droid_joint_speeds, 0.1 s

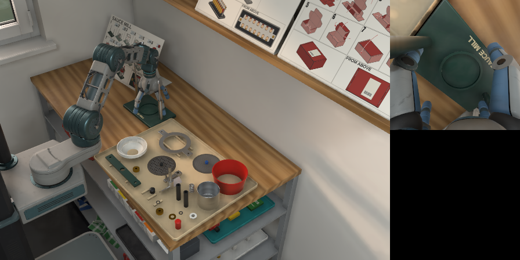R joints -5 -20 40 82 0 58 -69, 642 210 44, 0 0 -100, -7 100 0, 160, tips 0 -92 157, 93 0 157, 0 93 158, -93 0 158. Torso joints 594. Base. Camera -220 -1282 1263, 47 62 -63, 80 -60 1

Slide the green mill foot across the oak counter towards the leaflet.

[0.02, -0.17, -0.32, 0.56, 0.04, -0.24, 0.14, 0.00, 0.000, -0.010, 0.004, 0.000, 0.000, 0.000, 0.000, 0.013, -0.007, 0.000, 0.000, 0.000, 0.000, 0.000, 0.000, 0.00]
